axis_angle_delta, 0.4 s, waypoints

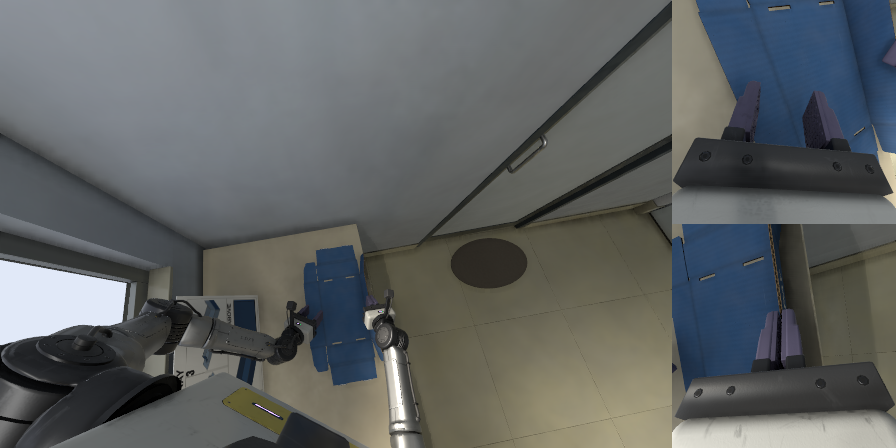R 320 -63 60, 50 48 -71, 52 -83 -20, 2. L 204 107 55, 74 -20 -64, 3 -95 32, 46. Base. Head 23 69. Camera 211 22 997, 33 14 -93, 39 -92 0

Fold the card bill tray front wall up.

right position: 0.0 -0.1 -0.2; rotation: -0.87 0.14 -0.47 0.2; gripper: 0.0
left position: -4.6 2.3 -0.2; rotation: -0.55 0.07 0.83 17.6
base: 0.0 0.0 0.0
